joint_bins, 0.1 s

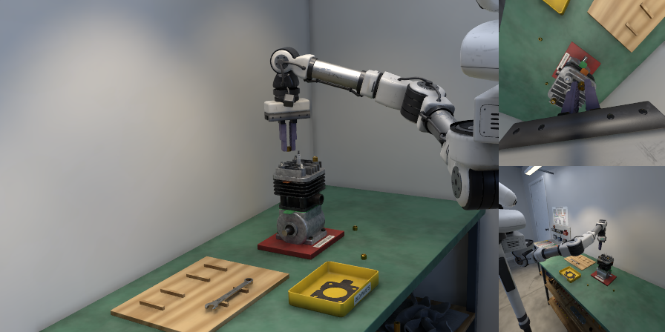R joints 58 104 -78 69 -80 106 -123, 798 -223 298, 0 1 -100, 68 73 1, 12. Torso joints 661. Base. Camera -61 1241 680, 54 -80 -25, -84 -55 -6

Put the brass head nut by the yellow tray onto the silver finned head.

122 126 125 114 125 127 106 0 128 128 128 128
